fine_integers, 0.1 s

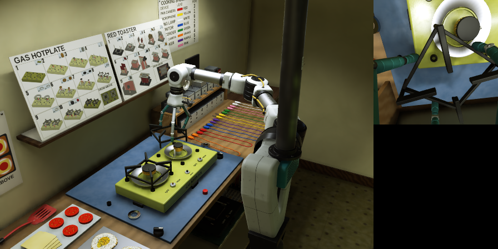R 628 -397 139, 5 7 -100, 55 83 8, 126, tips 0 -41 198, 71 40 200, -75 41 200. Base. Camera -216 832 914, 48 -76 -44, -85 -53 -1
62787,-39689,13928,9031,29804,1209,12624,0,-4133,19834,7147,3980,19988,-7478,4129,20037,0,0,0

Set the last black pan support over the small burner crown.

57891,-36656,13592,2250,31262,1844,11114,0,-3450,19744,4664,3239,20287,-4980,3429,20336,-6,-12,-2
